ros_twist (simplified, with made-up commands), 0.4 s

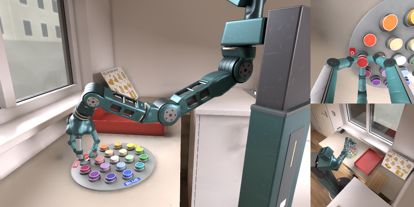R 277 582 862, 0 0 -100, -85 -53 0, 25, tips 0 -21 152, 19 11 152, -17 10 152. Base. Camera -394 735 1239, 79 -55 -27, -58 -82 -1

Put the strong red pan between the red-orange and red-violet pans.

twist: {linear: {x: 0.000, y: -0.001, z: -0.027}, angular: {x: 0.00, y: 0.00, z: 0.00}}
gripper: {position: 0.009}
thumb: {thumb_x: 0.000, thumb_y: 0.000, thumb_z: 0.000}
index: {index_x: 0.000, index_y: 0.000, index_z: -0.002}
middle: {middle_x: 0.000, middle_y: 0.000, middle_z: 0.000}
cmd_vel: {linear: {x: 0.000, y: 0.000}, angular: {z: 0.000}}
